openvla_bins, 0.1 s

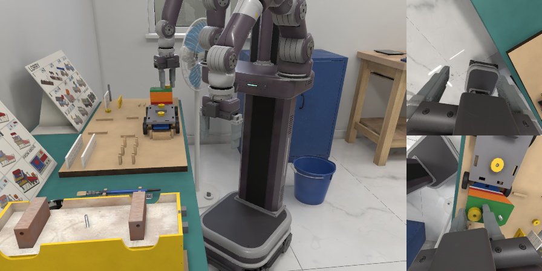R -151 -214 1310, -1 92 40, -87 19 -46, 33. L 46 10 884, -1 92 40, -78 -25 57, 94. Base. Camera 483, 1 -92 -40

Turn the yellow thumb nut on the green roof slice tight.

128 128 128 129 88 111 90 128 128 128 128 128 128 255 128 128 128
